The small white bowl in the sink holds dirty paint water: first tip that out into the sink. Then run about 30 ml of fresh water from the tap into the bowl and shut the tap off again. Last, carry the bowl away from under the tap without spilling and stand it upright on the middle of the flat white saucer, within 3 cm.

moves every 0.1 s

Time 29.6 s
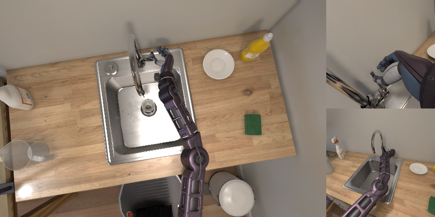C584 R493712333433535566570500571020t512523604i517556605m503556605r490556602l476558592e530704225

hold
R499499500
R498499506
R497499511
R496499511
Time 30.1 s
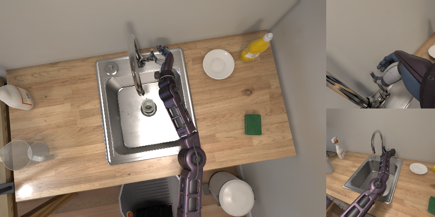C584 R493711335433535566570500571021t512522605i517556605m503556605r490556602l476558592e526702225

R496500508
R498500504t501502500
R498501503
Rt503505500
Rt504506499
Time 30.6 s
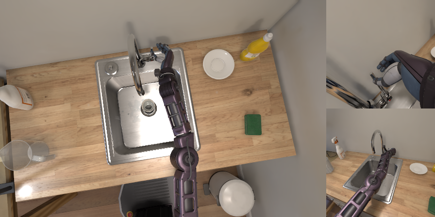C584 R493711337433534566570500571024t510519605i517556605m503556605r490556602l476558592e520701226

Rt504507499
Rt505508499
Rt505508499
Rt506509499
Rt506510499
